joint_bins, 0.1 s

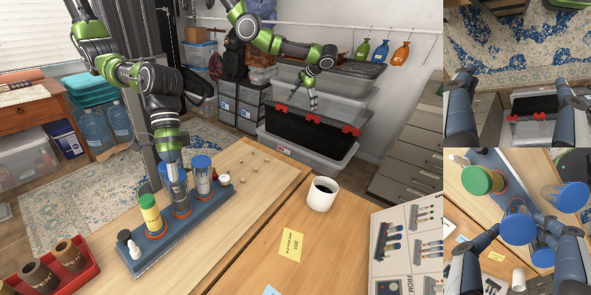R joints -11 19 77 -22 -63 -143, 641 -144 1017, 0 1 -100, -93 36 1, 47, tips 0 -32 145, 12 33 146, -12 32 146. L joints 41 33 46 -26 -110 -43, 442 593 970, 0 0 -100, -100 0 0, 126, tips 0 75 145, 12 -74 147, -12 -74 147. Torso joints 838. Base. Camera 1014 -249 1383, -68 44 -59, 55 84 -1

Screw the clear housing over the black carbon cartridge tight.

126 135 117 116 107 166 65 128 127 129 128 129 129 128 129 128 128 128 128 128 128 128 255 128 128 128 128 128 128 128 128 128 128 128 128 128
